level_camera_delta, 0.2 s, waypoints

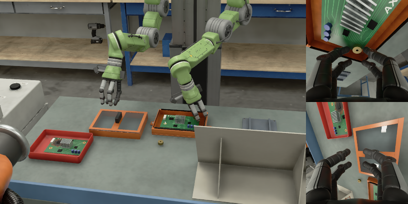R -222 780 1362, -19 88 -43, 28 46 84, 29, tips 19 -23 147, 18 22 146, -18 22 146, -18 -22 146. L 156 872 1382, 33 94 8, -22 0 98, 30, tips 18 21 147, 18 -25 146, -18 -20 146, -18 20 146. Base. Camera 917, -3 50 86, 100 5 0

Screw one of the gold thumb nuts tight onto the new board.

R501500500500500500499t500501499i500500500m500500500r500500500 L498495503499476500497t500500500i500503501m500499500r500501500 B500500500
